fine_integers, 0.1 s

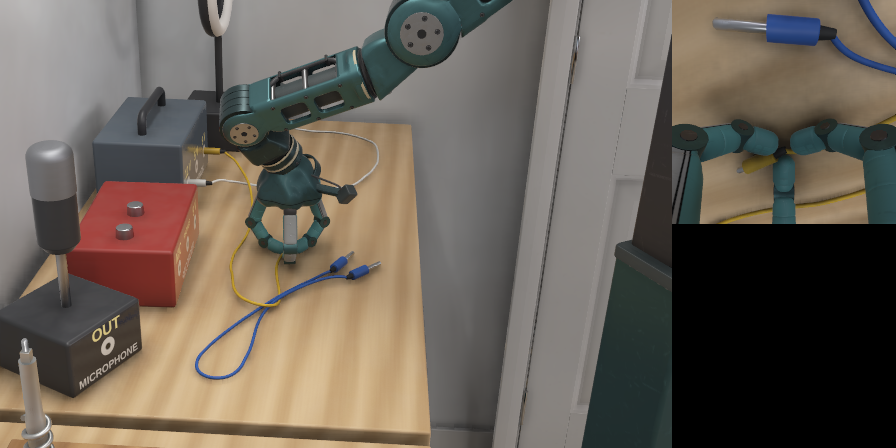R 357 327 -2, 0 0 -100, -13 99 0, 13, tips 0 -15 136, 13 7 136, -13 8 136. Base. Camera -746 840 649, 79 -42 -44, -46 -89 3
35711,32681,-247,-2096,31340,-11,1347,0,-1456,13612,1297,749,13605,-1348,778,13610,0,0,0

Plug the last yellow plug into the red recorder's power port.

35615,32646,-458,-2099,31353,-29,944,0,-1556,13612,897,549,13605,-1348,778,13710,13,0,-5
